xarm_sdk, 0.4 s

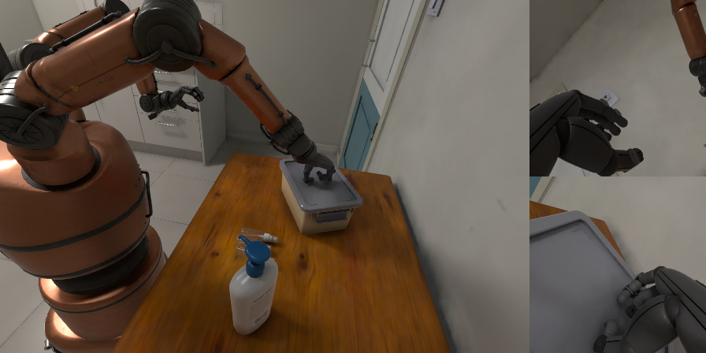R 603 -408 102, 9 -3 -100, 93 -36 9, 14, tips 13 21 88, 14 59 91, 5 36 62, -8 33 55. L 435 60 198, 56 -76 -33, -19 27 -94, 28, tips 12 -19 105, 17 -60 105, 3 -59 105, -11 -60 102. Camera 130 -797 537, 48 65 -59, 83 -55 6
right.set_servo_cartesian([603.0, -408.2, 102.4, 174.7, -0.4, 69.0])
right.set_gripper_position(146)
right.move_thumb(13.4, 21.1, 87.8)
right.move_index(14.0, 59.0, 91.2)
right.move_middle(5.1, 36.2, 61.9)
right.move_ring(-8.4, 33.5, 55.4)
left.set_servo_cartesian([435.1, 60.4, 198.1, -109.4, 0.3, -143.5])
left.set_gripper_position(296)
left.move_thumb(12.5, -18.7, 104.6)
left.move_index(17.4, -59.6, 105.2)
left.move_middle(3.1, -59.3, 105.2)
left.move_ring(-10.9, -60.4, 102.0)

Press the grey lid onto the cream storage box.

right.set_servo_cartesian([603.3, -409.4, 83.2, 175.2, -0.4, 69.0])
right.set_gripper_position(132)
right.move_thumb(14.3, 22.4, 89.3)
right.move_index(15.0, 55.4, 89.9)
right.move_middle(5.2, 36.2, 60.9)
right.move_ring(-8.4, 33.5, 54.7)
left.set_servo_cartesian([437.2, 59.0, 197.4, -109.5, 0.3, -143.5])
left.set_gripper_position(300)
left.move_thumb(12.4, -18.3, 104.6)
left.move_index(17.3, -59.2, 105.1)
left.move_middle(3.1, -58.8, 105.0)
left.move_ring(-10.8, -60.4, 102.0)
